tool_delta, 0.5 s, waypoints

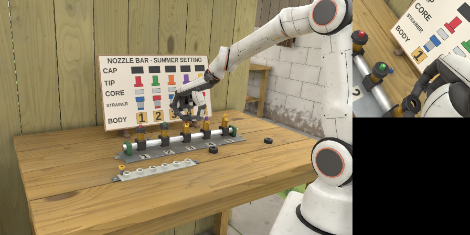R 60 359 1165, -2 100 2, -85 -2 53, 15, tips 24 41 154, 25 91 156, 9 64 89, -15 60 79, -31 60 72. Base. Camera 467, 1 29 96, 100 -5 0

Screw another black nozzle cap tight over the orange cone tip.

R500499517500500500485t501508497i502492497m500500500r500500499l501500500 B500500500
